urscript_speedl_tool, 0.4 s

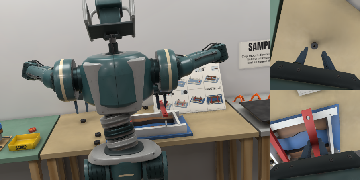R 93 536 1579, 0 100 -1, 100 0 5, 23. L -365 577 1751, 0 100 -1, 95 0 30, 47. Base. Camera 1550, -2 26 96, 100 9 0

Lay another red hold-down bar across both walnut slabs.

speedl(in_tool([0.000, -0.003, 0.016, 0.00, 0.00, 0.00]), a=5) # right
rq_move(254) # right
speedl(in_tool([0.000, 0.000, 0.000, 0.00, 0.00, 0.00]), a=5) # left
rq_move(146) # left
set_base([0.000, 0.000, 0.000])
